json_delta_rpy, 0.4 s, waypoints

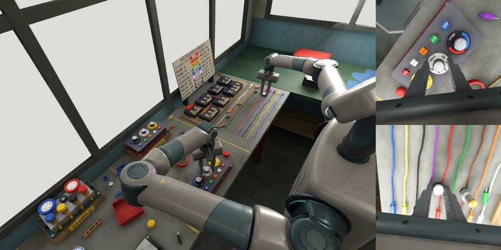R 504 -788 16, 0 1 -100, 100 -1 0, 27. L 482 1 67, 0 0 -100, 65 76 0, 42. Camera 166 483 907, 47 -56 -69, -81 -59 -7

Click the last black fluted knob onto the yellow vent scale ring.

{"right": {"position": {"x": 0.2, "y": 4.7, "z": 58.1}, "grip": 0.00}, "left": {"position": {"x": 13.2, "y": 36.7, "z": 39.4}, "rotation": {"roll": 0.1, "pitch": 0.1, "yaw": 5.1}}}
